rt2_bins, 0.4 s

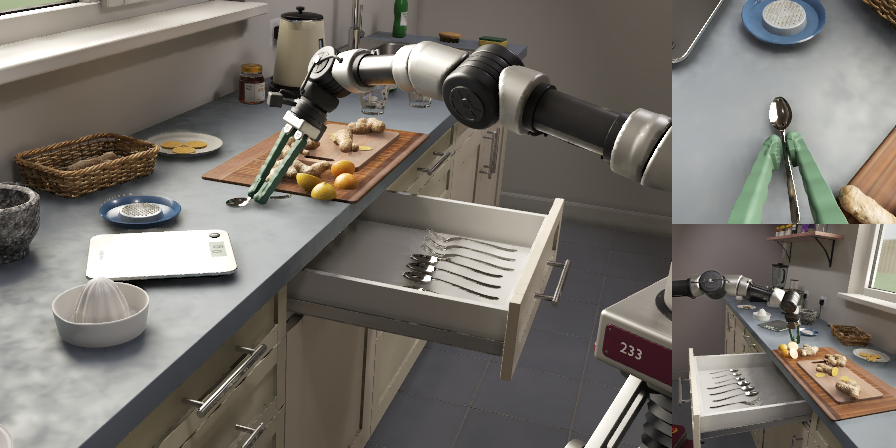R 261 -768 171, 53 -16 -83, -9 -99 13, 4. Camera 1169 446 702, -63 -69 -36, -75 66 4

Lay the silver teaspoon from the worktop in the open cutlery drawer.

0 125 140 165 130 127 113 255
